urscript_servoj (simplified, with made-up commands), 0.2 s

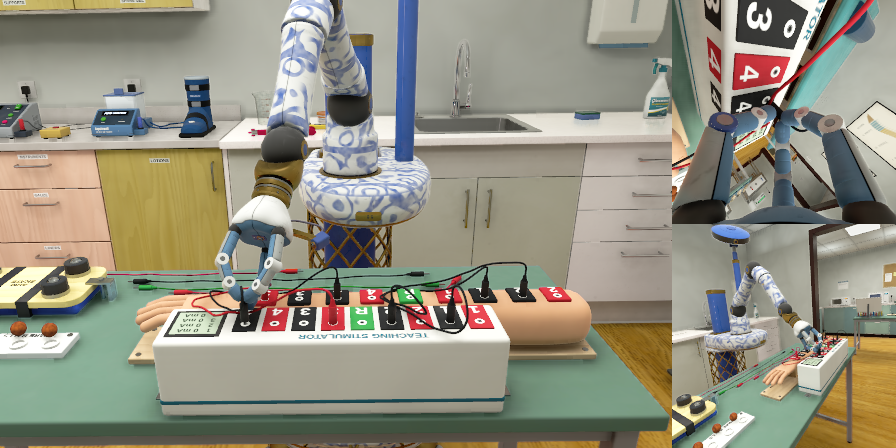R joints 15 43 1 99 3 -12 -3, 715 -159 963, 74 -18 -65, 63 -16 76, 6, tips 0 -19 146, 7 1 142, -7 2 142. Torso joints 580. Base. Camera 1356 -24 1297, -94 -1 -34, -1 100 -2
servoj([0.2562, 0.7560, 0.0242, 1.7296, 0.0457, -0.2069, -0.0535])
rq_move(244)
set_thumb([0.000, -0.019, 0.146])
set_index([0.007, 0.001, 0.142])
set_middle([-0.007, 0.002, 0.142])
set_torso([0.580])
set_base([0.000, 0.000, 0.0000])

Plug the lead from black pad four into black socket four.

servoj([0.2457, 0.7611, 0.0117, 1.6947, 0.0524, -0.1298, -0.0549])
rq_move(250)
set_index([-0.004, -0.001, 0.136])
set_middle([0.005, -0.002, 0.135])
set_base([0.000, 0.000, -0.0001])
